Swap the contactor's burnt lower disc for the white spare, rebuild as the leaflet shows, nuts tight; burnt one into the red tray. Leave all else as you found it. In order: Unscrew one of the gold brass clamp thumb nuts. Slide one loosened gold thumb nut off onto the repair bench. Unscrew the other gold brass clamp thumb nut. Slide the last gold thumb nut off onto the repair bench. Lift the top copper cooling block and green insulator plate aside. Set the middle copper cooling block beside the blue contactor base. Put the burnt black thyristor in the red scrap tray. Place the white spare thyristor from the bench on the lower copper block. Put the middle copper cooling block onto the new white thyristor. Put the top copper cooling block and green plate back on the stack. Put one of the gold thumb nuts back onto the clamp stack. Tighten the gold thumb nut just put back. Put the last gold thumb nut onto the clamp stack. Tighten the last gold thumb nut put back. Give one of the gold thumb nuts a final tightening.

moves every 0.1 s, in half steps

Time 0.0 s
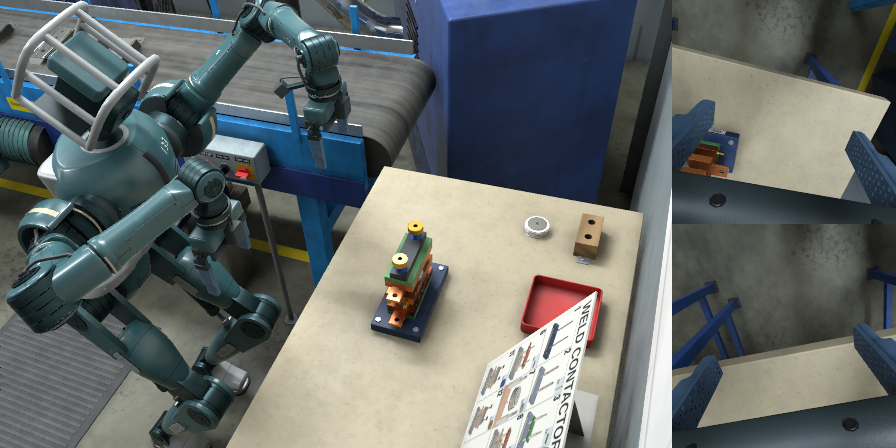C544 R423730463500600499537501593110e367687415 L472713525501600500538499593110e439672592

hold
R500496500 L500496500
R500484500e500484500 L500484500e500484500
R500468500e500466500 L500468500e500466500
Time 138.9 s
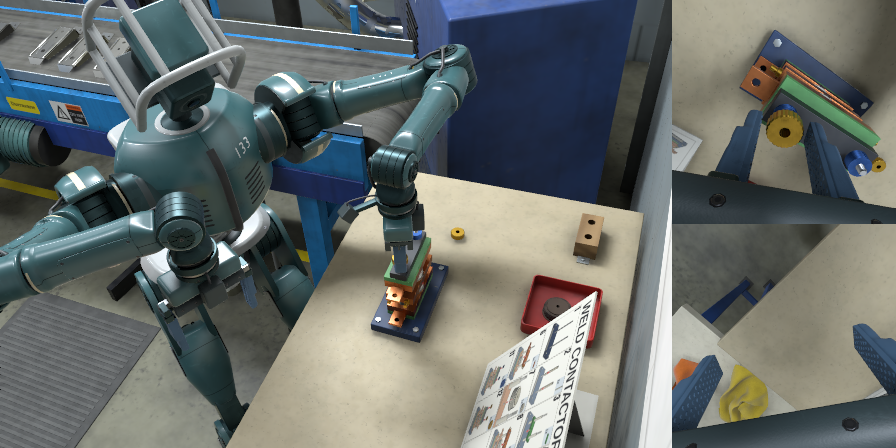C544 R430703410500600499579501561110e358660398 L502729459500600500492500600037e532676529

L500500500500384500500e496484502
L500500500500386500500
L500500500500384500500
L500502500500382500500e496486502
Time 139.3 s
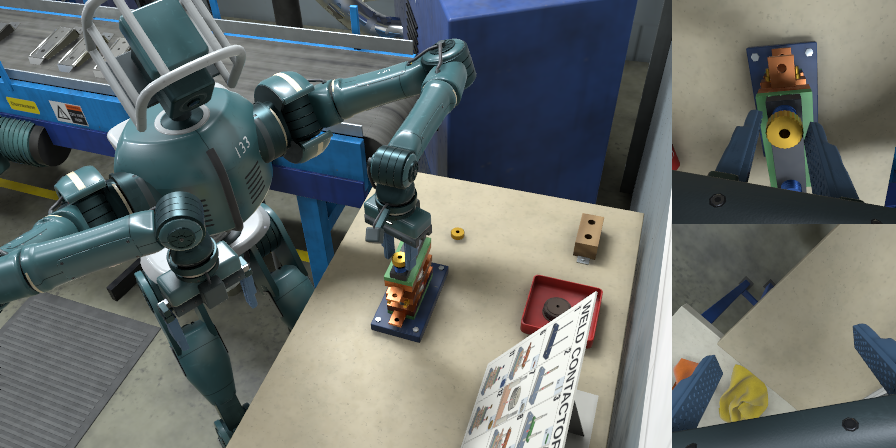C544 R431703410500600499579501561110e358660398 L502729459500600500418500557037e531674529

L500502500500384500500
L498500500500384500500
L500500500500384500500e494484502
L500500500500384500500
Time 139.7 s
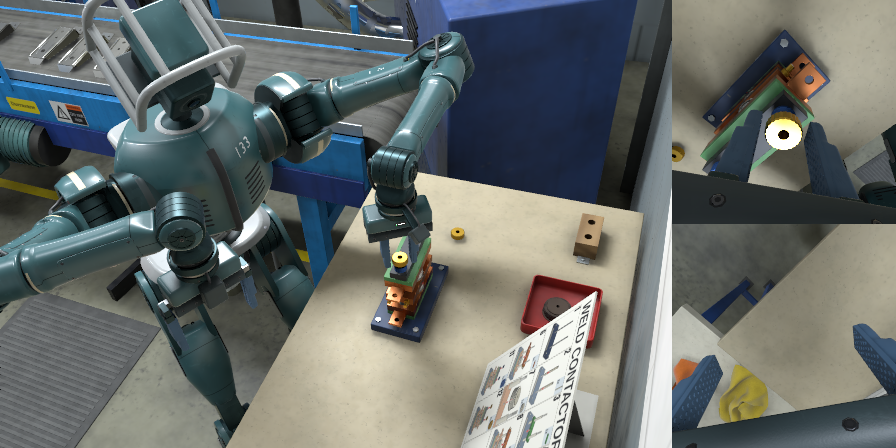C544 R430703410500600499579501561110e358660398 L502729459500600500404500473037e530670529

L500500500500384500500
L500502500500384500500e494484502
L500502500500384500500
L500500500500384500500
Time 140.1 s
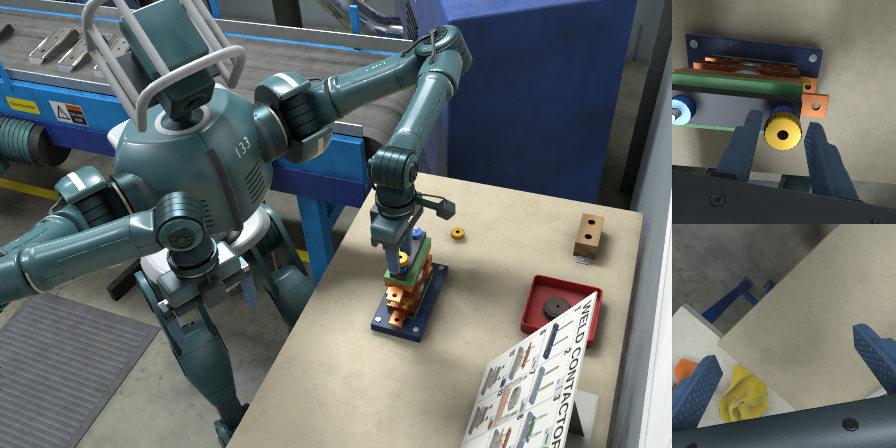C544 R430703410500600499579501561110e358660398 L501729459500600499460500408037e529667530

L500500500500384500500e492480500
L500500500500384500500
L500500500500382500500
L500502500500392500463e490482500
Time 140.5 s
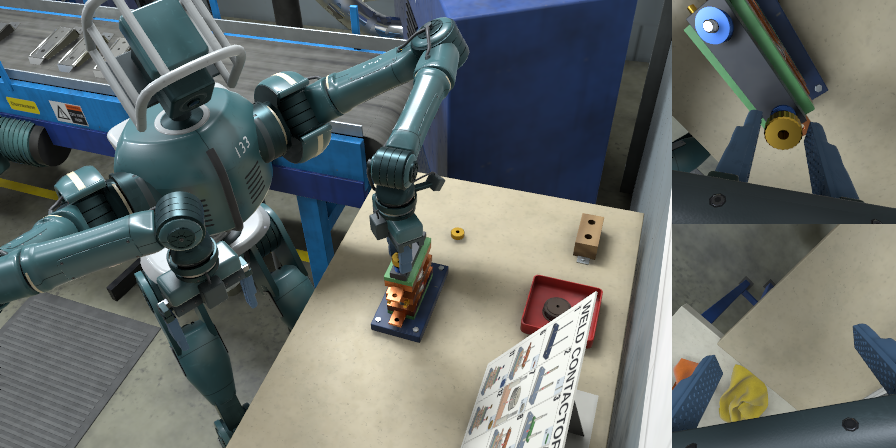C544 R431703410500600499579501561110e358660398 L502729459501600499545499411037e528663530

L500500498500432500500
L500500500500476500500
hold
L500500498500508500500
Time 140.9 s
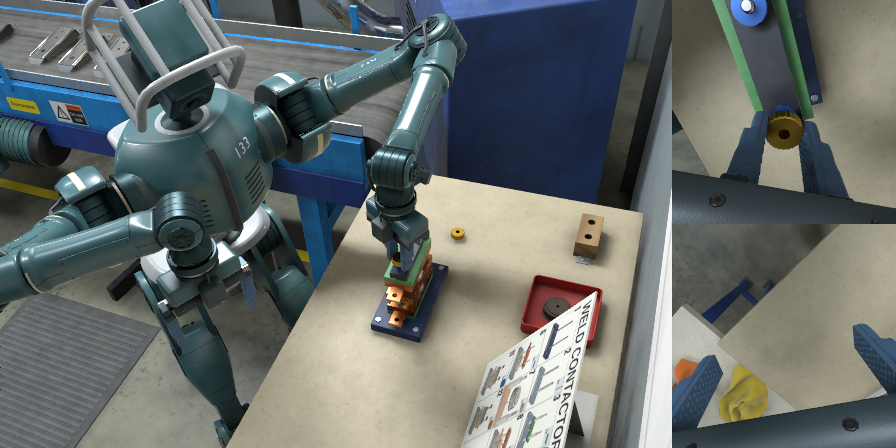C544 R430703410500600499579501561110e358660398 L501730459500600500562500421027e526661530

L500500498500550500500
L500500498500594500500
L502500498500614500500e508516500
L502500498500618500500
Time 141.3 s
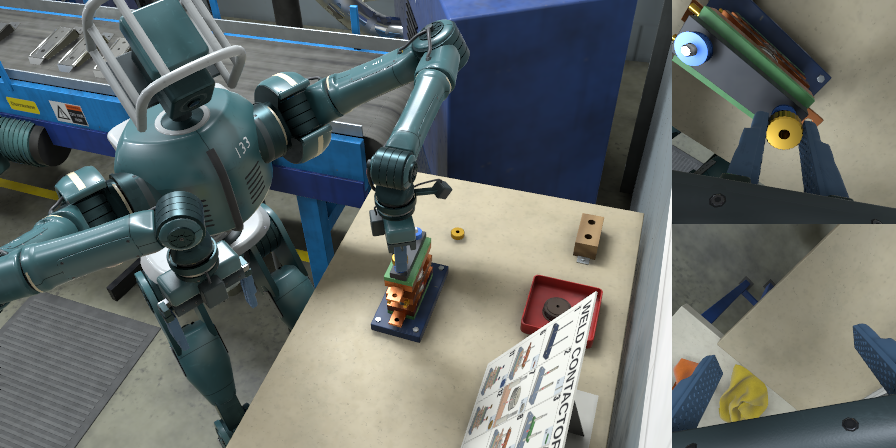C544 R430702410500600499579501561110e358660398 L501730460500600500497500400027e528664530

L502500498500618500500
L502500498500616500500
L502500498500618500500e506514500
L502500498500618500500
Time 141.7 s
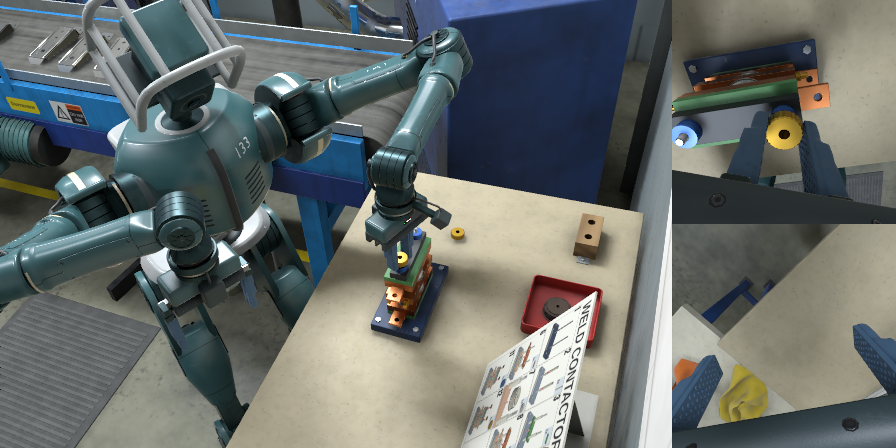C544 R430703410500600499579501561110e358660398 L501730460500600500421500438027e530668530

L502500496500618500500
L500500496500618500500e506514498
L500500496498618500500
L500500496498618500500
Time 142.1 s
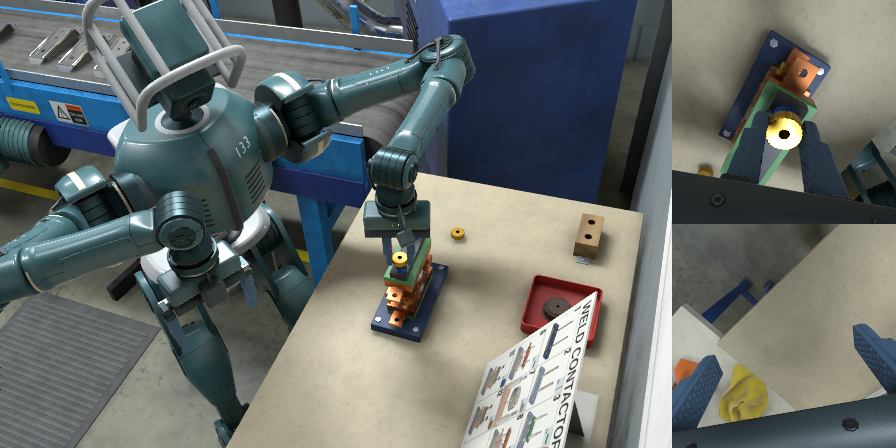C544 R431703410500600499579501561110e358660398 L502730460500600500402500522027e531672529

L500500496498618500500e504512500
L500500496500618500500
L500500496500618500500
L500500498498618502500e504514502
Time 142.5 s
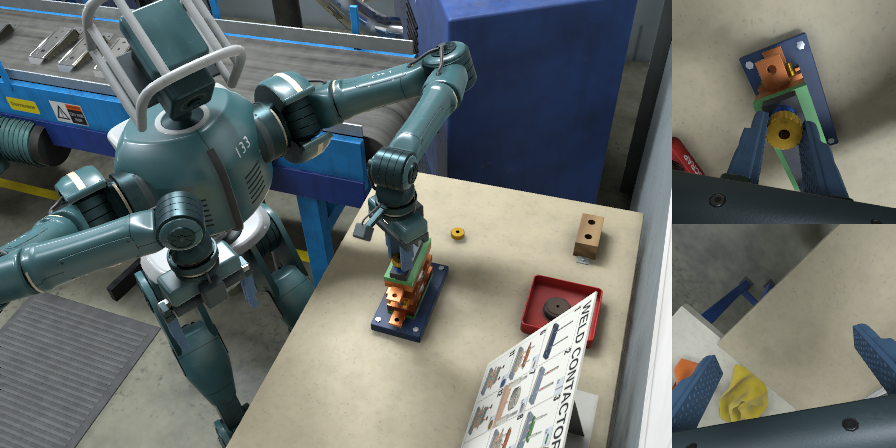C544 R431703410500600499579501561110e358660398 L502730460501600500455500589027e532675529

L498500498498618502500
L498500498500618500500
L498500498500618500500e502510496
L498500498500616500500
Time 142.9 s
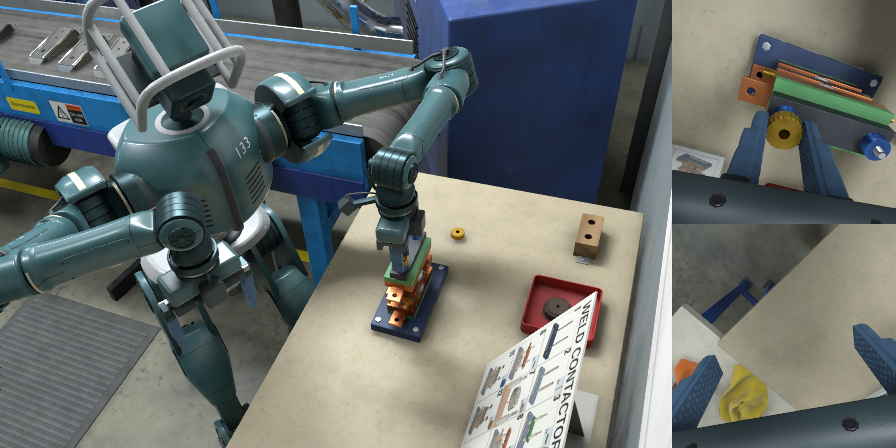C544 R431703410500600499579501561110e358660398 L502730459501600500541500591027e532677529

L498500500500616500500
L500500500500618500500e502508500
L500500500500616500500
L500500500500606500500
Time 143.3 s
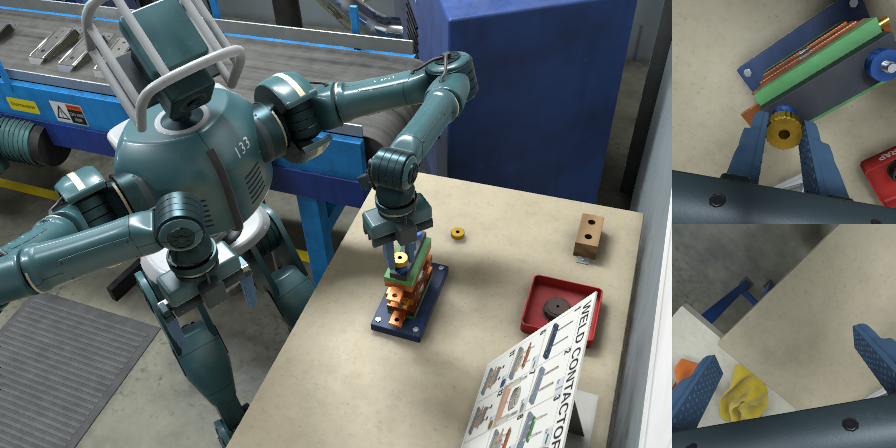C544 R430703410500600499579501561110e358660398 L501730459500600499596500527027e533680528

L500500500500568500500
hold
L500500500500504500500
hold
hold
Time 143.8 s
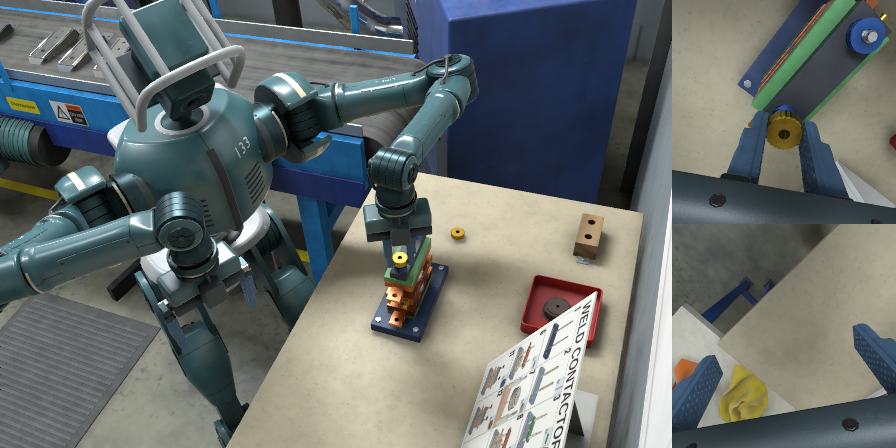C544 R430703410500600499579501561110e358660398 L501730459500600499600500507027e533681528

L500500500500500500510
hold
hold
hold
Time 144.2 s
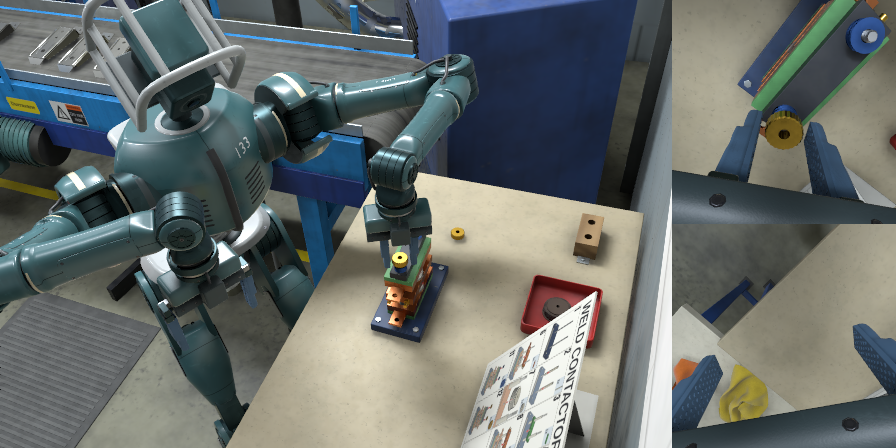C544 R430703410500600499579501561110e358660398 L501730459500600499600500507037e533681528

L500500500500492500500
L500500500500450500500e498490502
L500500500500406500500
L500500500500388500500
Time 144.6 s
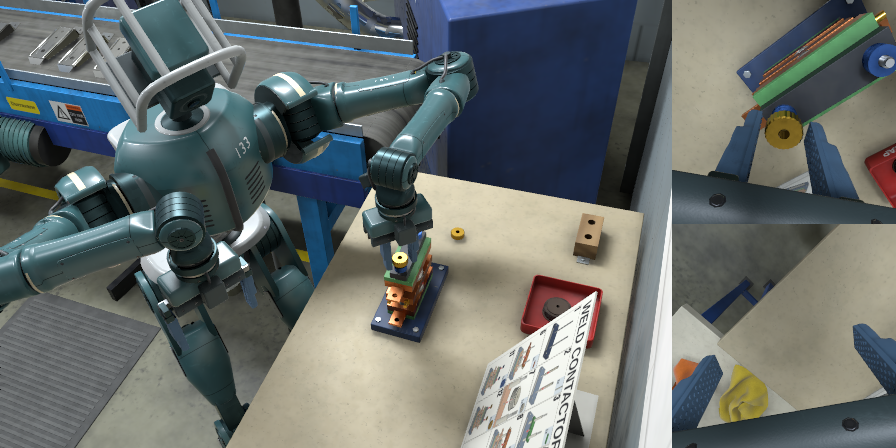C544 R430703410500600499579501561110e358660398 L501730459501600499591500542037e533679528

L500500500500384500500e498488502
L500500500500384500500
L500500500500382500500
L500500500500384500500e498486506
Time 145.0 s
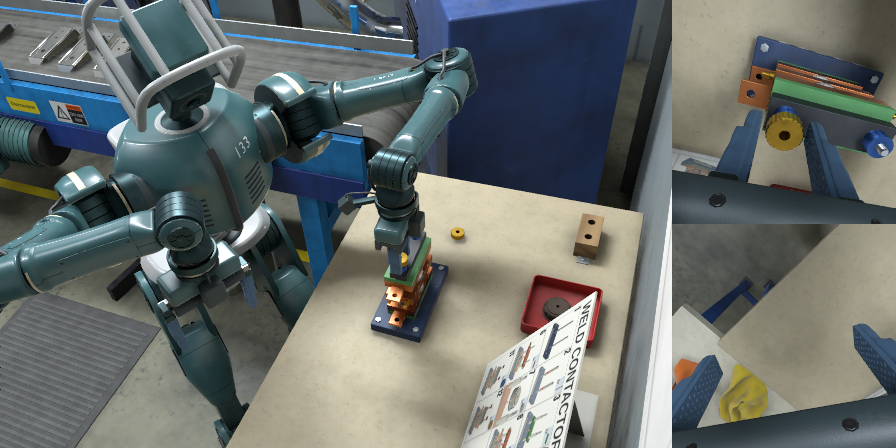C544 R430703410500600499579501561110e358660398 L501730459501600500525500597037e533678528

L500500500498384500500
L500500500498384500500
L500500500500386502500e496486502
L500500500500384502500
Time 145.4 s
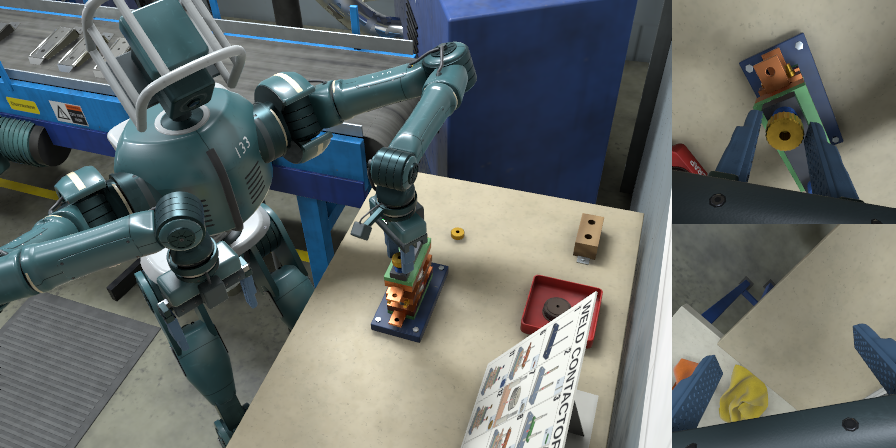C544 R431703410500600499579501561110e358660398 L502730459500600499441501581037e532674529

L500498500500384500500
L500500500500382500500
L500500500500384500500e494484500
L498500500500384500500
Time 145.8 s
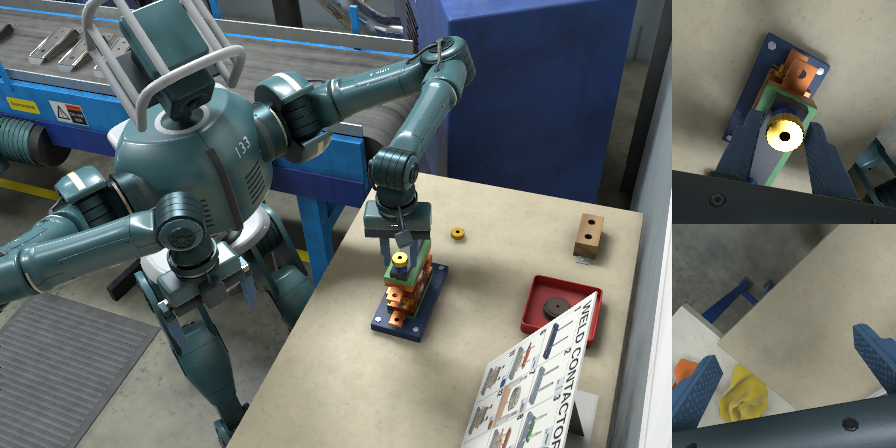C544 R431703410500600499579501561110e358660398 L502730459500600499400500505037e531672529

L498500500500384500500
L500500500500384500500e494484500
L500500500500384500500
L500500500500384500500e492480502
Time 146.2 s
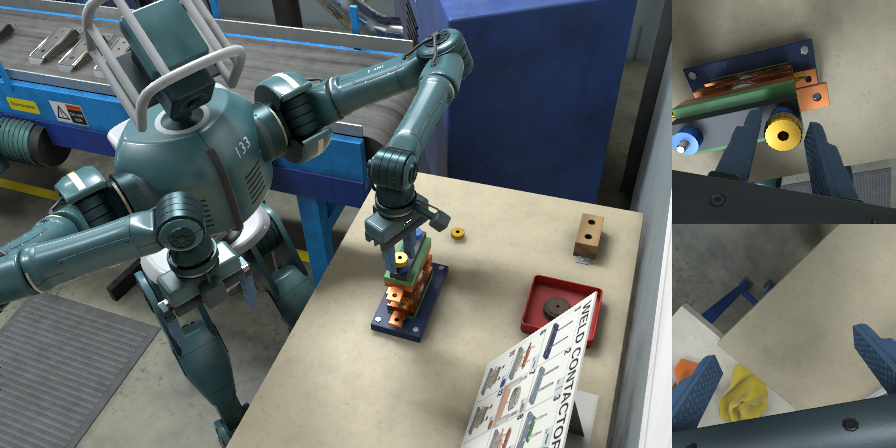C544 R430703410500600499579501561110e358660398 L501730459501600499432500427037e530668530

L500500500500382500500
L500498500500384500500
L500500498500384502500e492482500
L500500500500384502500
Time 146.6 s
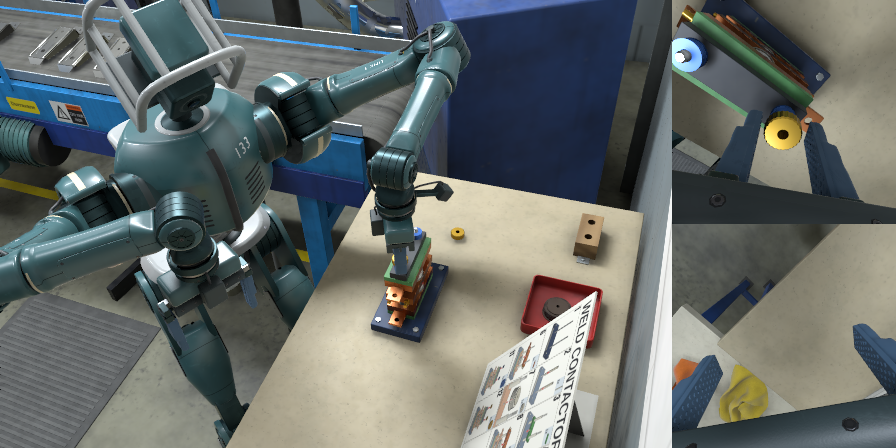C544 R430703410500600499579501561110e358660398 L501730459500600499514499401037e528664530

L500500500500392500463
L500500500500434500500
L500500500500476500500
hold
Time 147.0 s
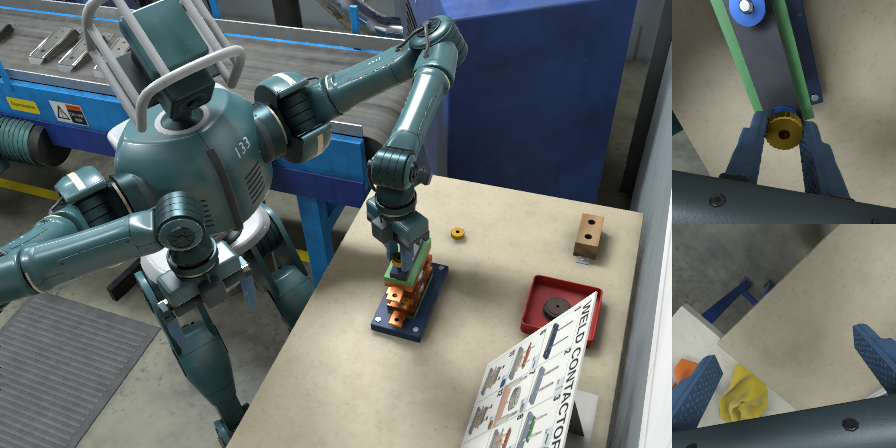C544 R430703410500600499579501561110e358660398 L501730459500600499562499421028e527662530

L500500498500508500500
L500500498500550500500
L500500498500594500500e506510500
L502500498500614500500
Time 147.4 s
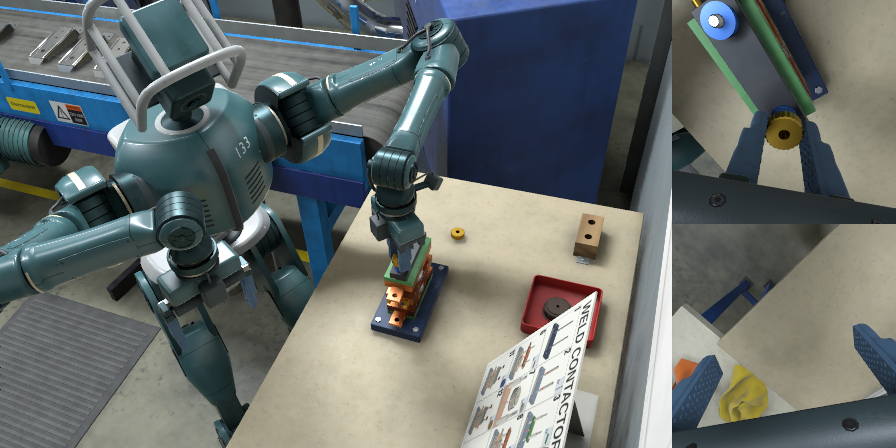C544 R431702410500600499579501561110e358660398 L501730459500600500530499405027e528664530

L502500498500618500500
L502500498500618500500
L502500498500618500500e506514498
L502500498500620500500
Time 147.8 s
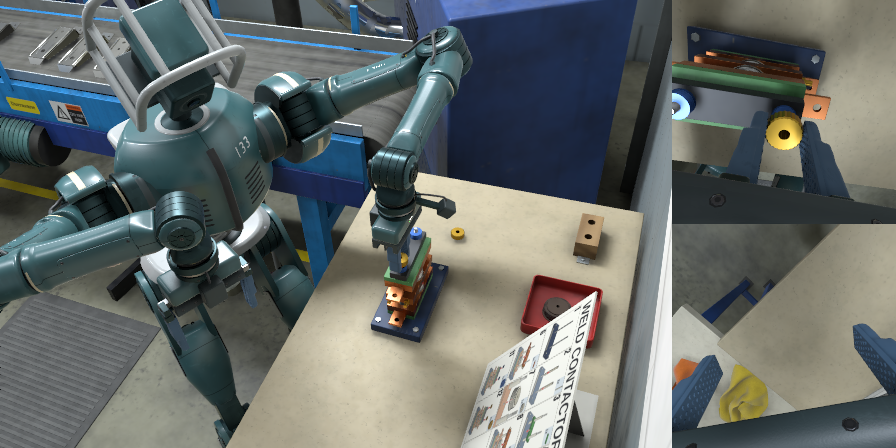C544 R430703410500600499579501561110e358660398 L501730460500600500446500416027e529668530

L502500498498618498500
L502500496498618500500
L500500496500618500500e504512498
L500500496498618500500
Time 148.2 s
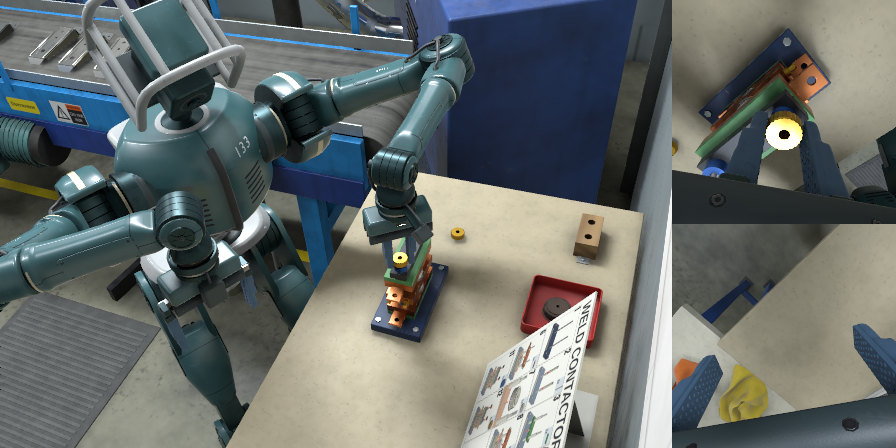C544 R431703410500600499579501561110e358660398 L501730460500600500401500488027e531671529

L500500496498620500500
L500500496498618500500e504512500
L500500496498618500500
L500500498498618500500
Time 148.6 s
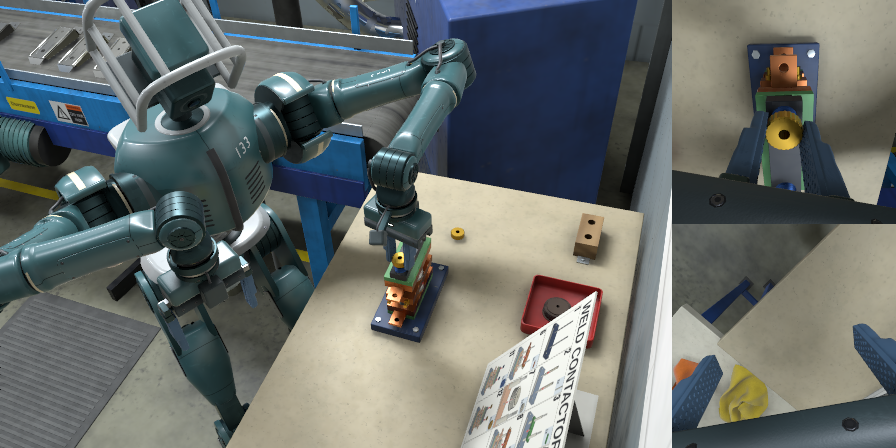C544 R430703410500600499579501561110e358660398 L502730460500600500428500569027e532674529

L500500498498620500500e502510498
L500500498500618500500
L498500498500616500500
L498500498500616500500
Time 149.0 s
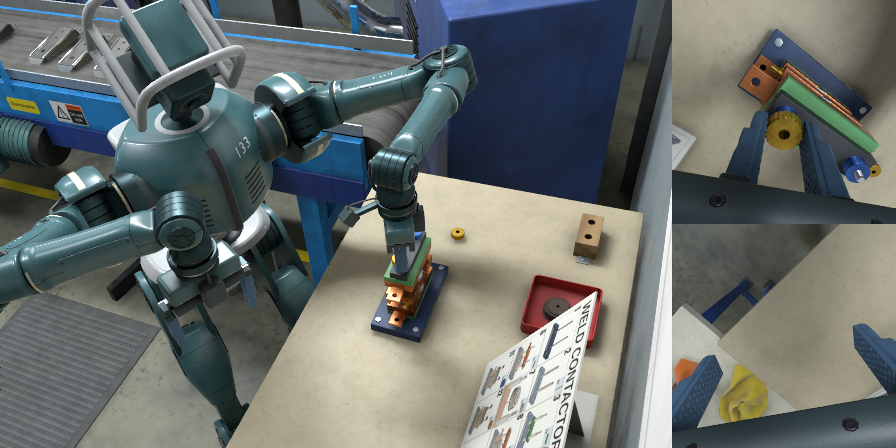C544 R431703410500600499579501561110e358660398 L502730459500600500509500600027e532677529

L498500498500618500500e502508498
L500500500500616500500
L500500500500616500500
L500500500500616500500e502510498
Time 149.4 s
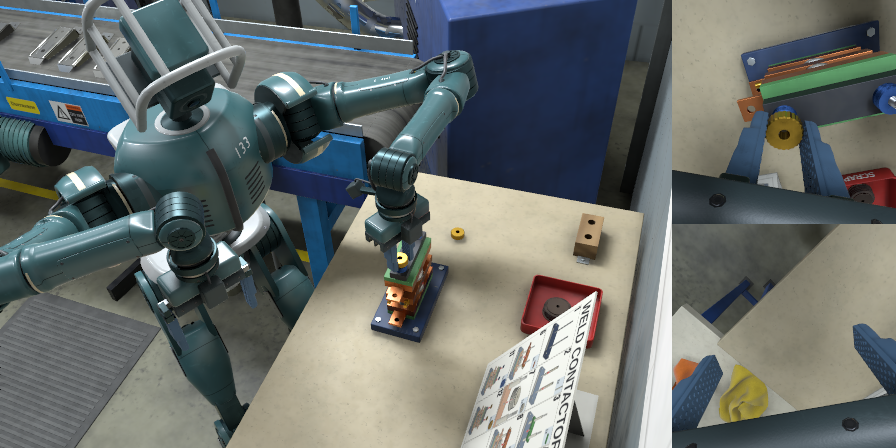C544 R430703410500600499579501561110e358660398 L502730459500600499583500556027e533680528

L500500500500610500500
L500500500500568500500
L500500500500524500500
hold
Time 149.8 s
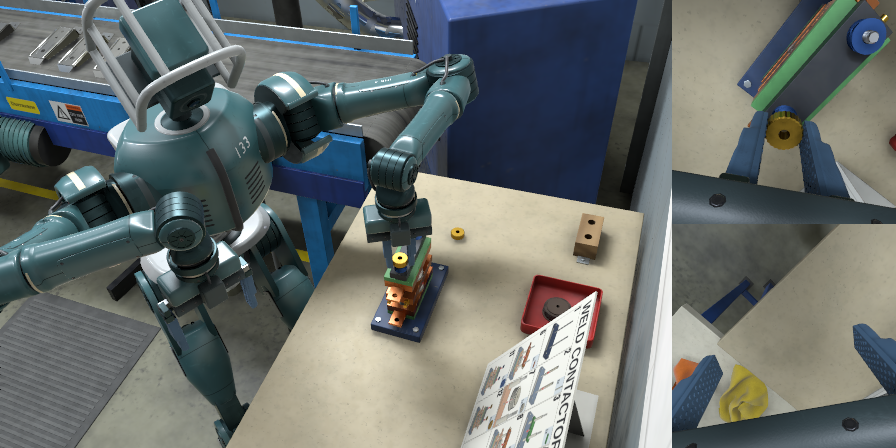C544 R430703410500600499579501561110e358660398 L501730459500600499600500507027e533681528

hold
L500500500500500500510
L500500500500500500509
hold
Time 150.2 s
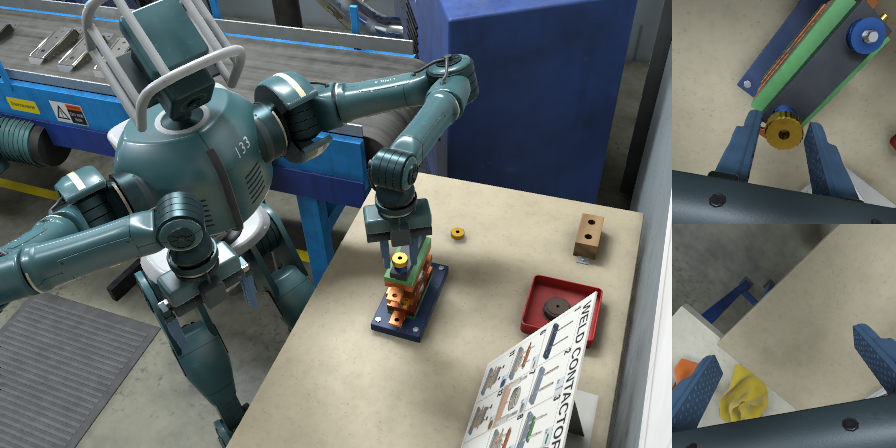C544 R430703410500600499579501561110e358660398 L501730459500600499600500507036e533681528

hold
L500500500500492500500
L500500500500450500500
L500500500500406500500e498488502
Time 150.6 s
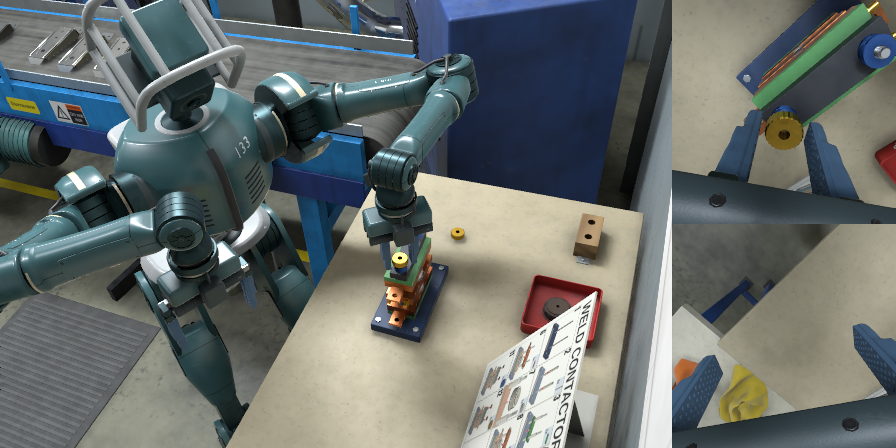C544 R431703410500600499579501561110e358660398 L501730459500600499595500532036e533681528

L500500500500388500500
L500500500500386500500
L500500500500382500500e498488504
L500500500500384500500
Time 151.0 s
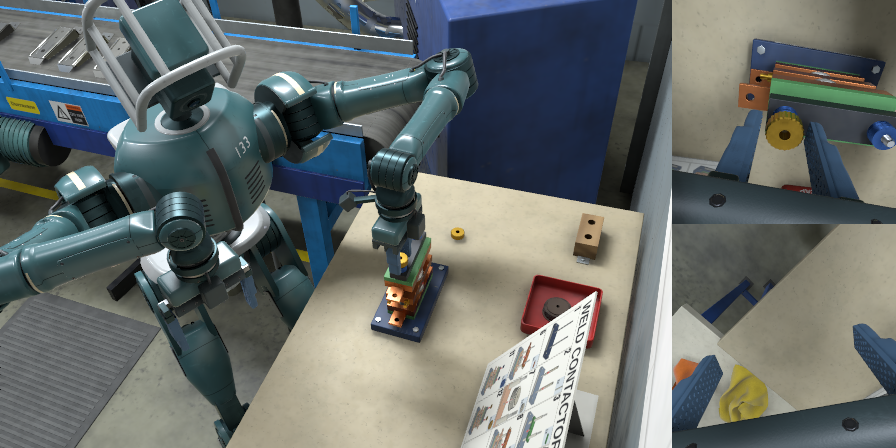C544 R431703410500600499579501561110e358660398 L502730459501600500536500593036e533678528

L500500500500384500500
L500500500498382500500e496486504
L500500500498384500500
L500498500500384500500
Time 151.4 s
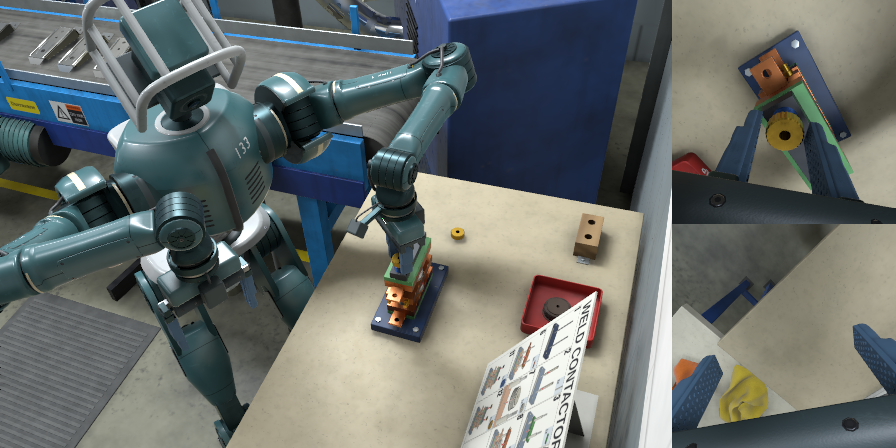C544 R430703410500600499579501561110e358660398 L502730459501600499451501587036e532675529

L500500500500384502500e496486502
L500500500500382502500
L500500500500382500500
L498500500500384500500e494484500
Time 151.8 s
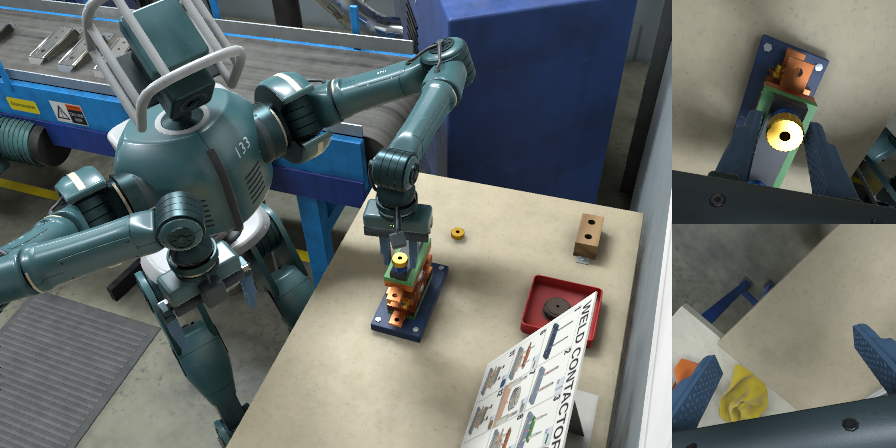C544 R431703410500600499579501561110e358660398 L502730459500600499401500517036e531673529

L498500500500384500500
L500500500500384500500
L500500500500384500500
L500500500500384500500e494482502
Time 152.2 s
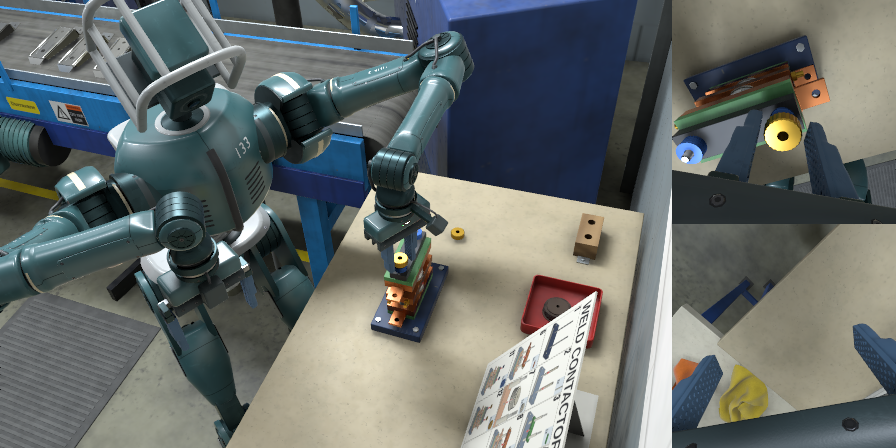C544 R431703410500600499579501561110e358660398 L501730459500600499425500434036e530670529

L500500500500384500500
L500498500500384500500
L500500500500384500500e492480500
L500500500500384500500
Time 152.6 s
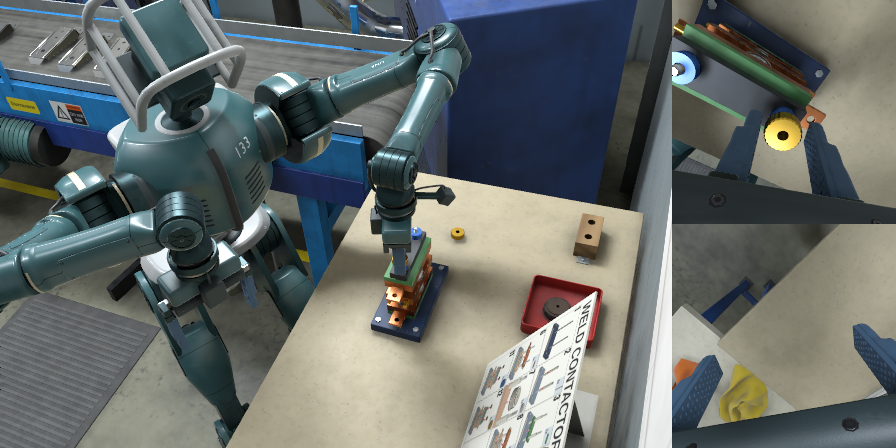C544 R431703410500600499579501561110e358660398 L502730459501600499503499400036e529666530

L500500500500382502500
L500500500500392502463e490480500
L500500498500434500500
L500498500500476500500
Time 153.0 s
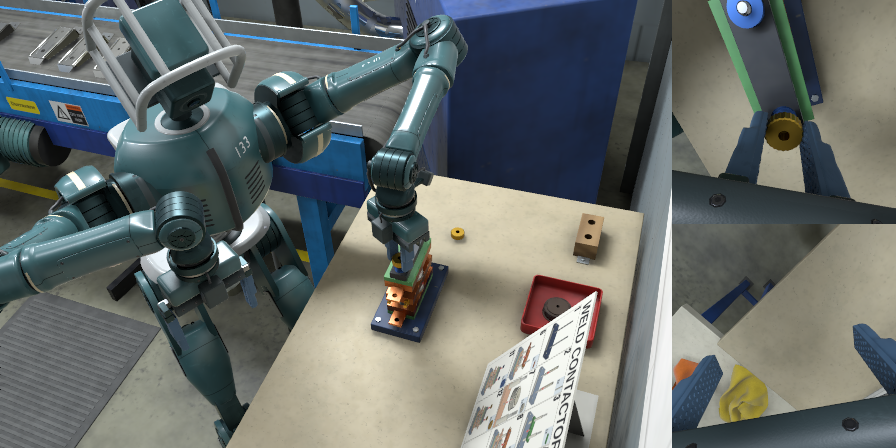C544 R430703410500600499579501561110e358660398 L502730460500600499561499421028e527662530

hold
L500498498500508500500
L500498498500550500500
L500500498500594500500
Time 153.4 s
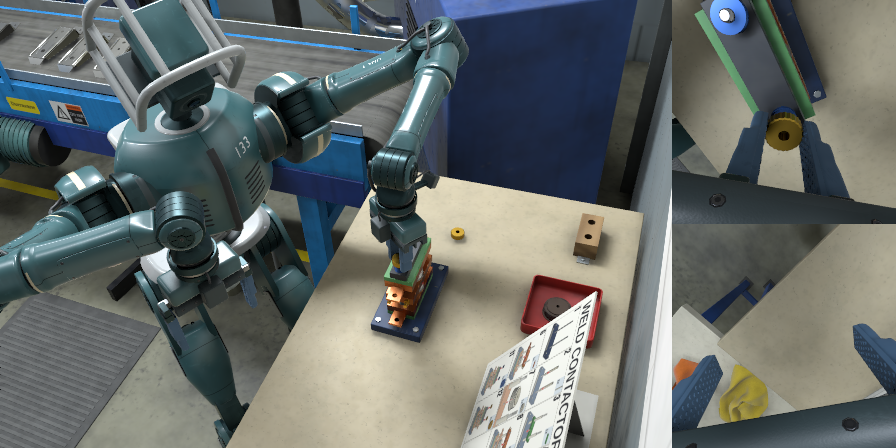C544 R431703410500600499579501561110e358660398 L502730460500600500540499408027e527663530

L500500498500614500500
L500500498500618500500e506516498
L500500498500618500500
L500500498500618500500
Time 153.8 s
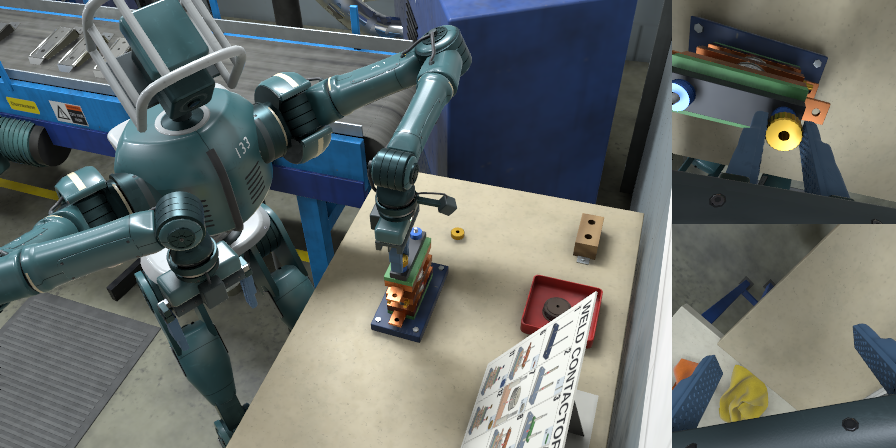C544 R430703410500600499579501561110e358660398 L501730459500600500455500411027e529667530

L500500498500618500500
L500500498500620500500e506514498
L500500498498618500500
L500500498498618500500
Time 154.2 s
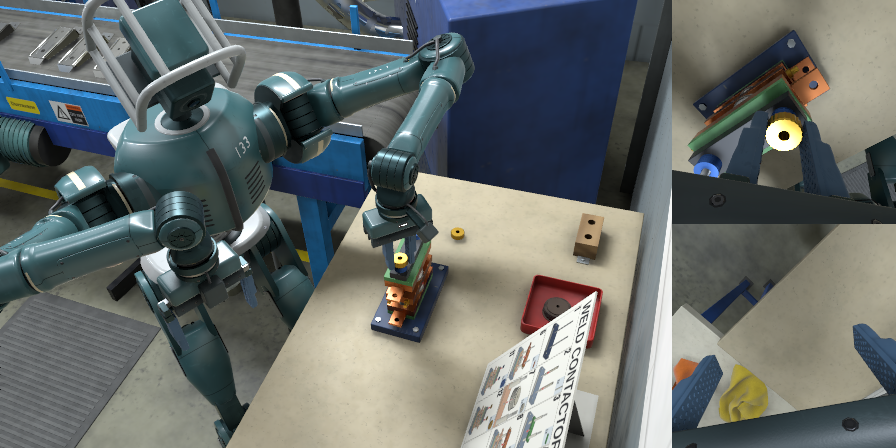C544 R431703410500600499579501561110e358660398 L501730459500600500402500478027e531671529

L500500498500618500500e504512498
L500500498500618500500
L500500498498618500500
L500500498498616500500e502510498
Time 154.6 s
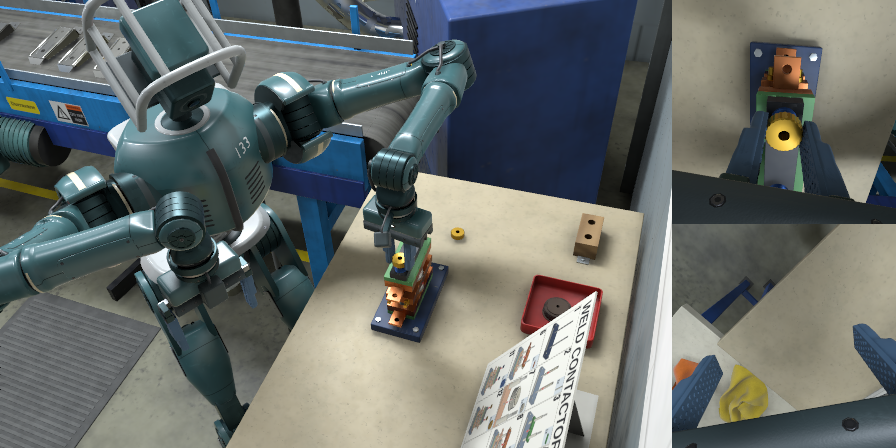C544 R431703410500600499579501561110e358660398 L501730459500600500421500562027e532674529

L500500498500616500500
L500500498500618500500
L500500498500618500500
L500500498500618500500e502508498
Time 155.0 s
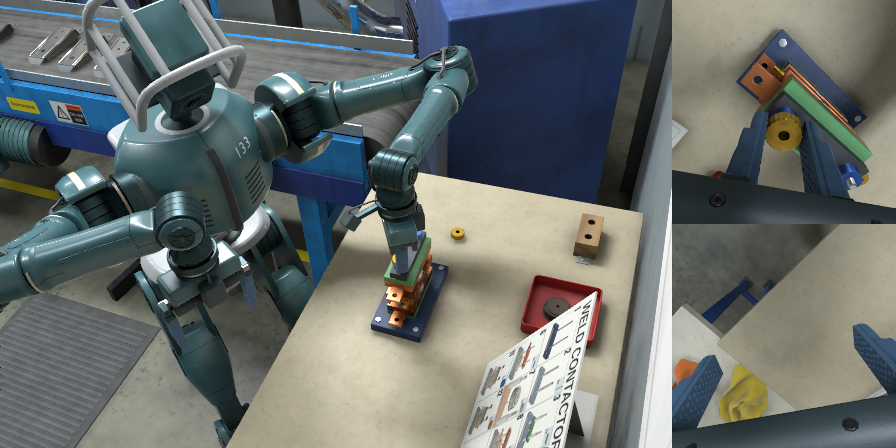C544 R431703410500600499579501561110e358660398 L501730459500600500498500600027e532677529

L500500498500616500500
L500500498500618500500
L500500498500618500500e502508498
L500500498500616500500
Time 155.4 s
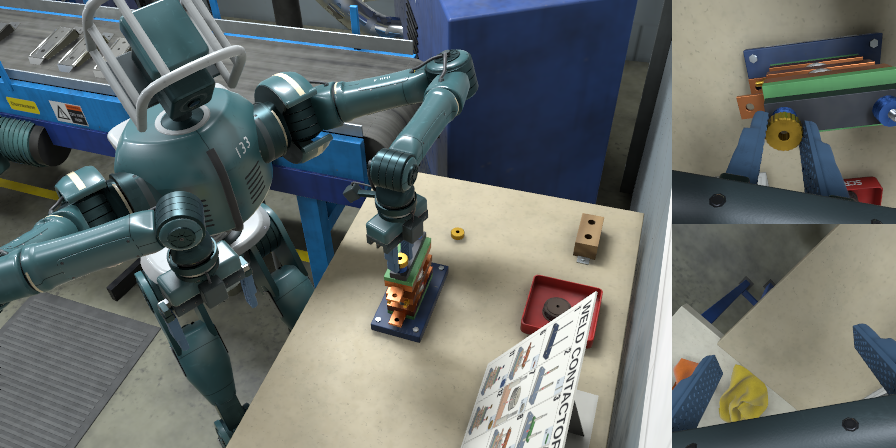C544 R431702410500600499579501561110e358660398 L501730459500600500576500565027e533679528

L500500498500618500500
L500500498500610500500
L500500498500566500500
L500500498500524500500
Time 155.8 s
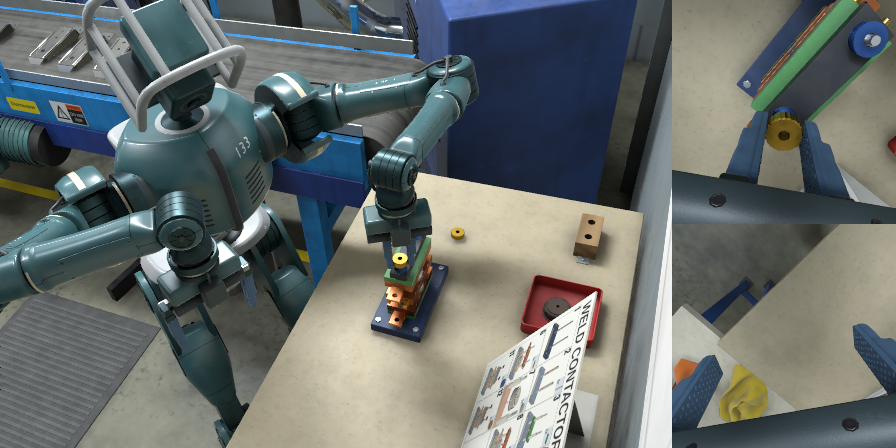C544 R431703410500600499579501561110e358660398 L501730459500600500600500508027e533681528

hold
hold
L500500498500500500510
hold
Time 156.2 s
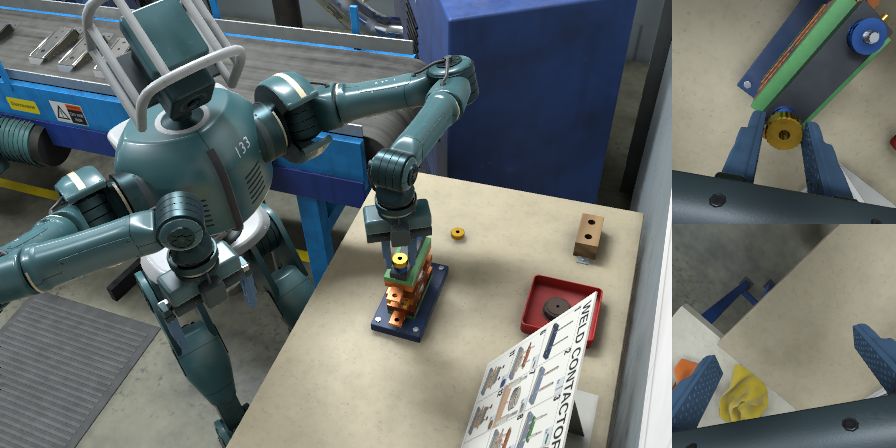C544 R430703410500600499579501561110e358660398 L501730459500600499600500507035e533681528

hold
hold
L502500502500492500500e498492502
L500500502500450500500e498488504
